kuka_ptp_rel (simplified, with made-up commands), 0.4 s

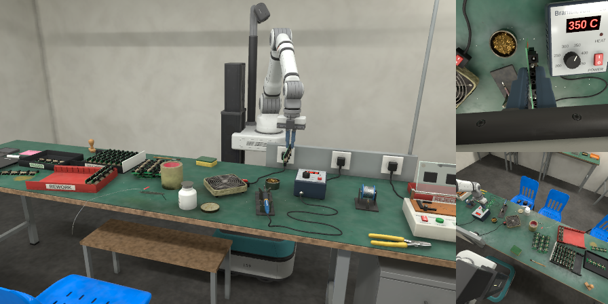R joints 72 28 100 0 51 20, 226 -512 197, 0 -1 -100, 100 -4 0, 8. Torso joints 466. Base. Camera 330 -1830 569, -26 92 -30, 96 27 0

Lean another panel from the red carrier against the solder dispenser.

PTP_REL {A1 0.10, A2 -0.03, A3 0.03, A4 0.07, A5 -0.01, A6 -0.14}
GRIP(0.3)
SET_base({forward 81.9, left -0.2, turn_left 0.48})
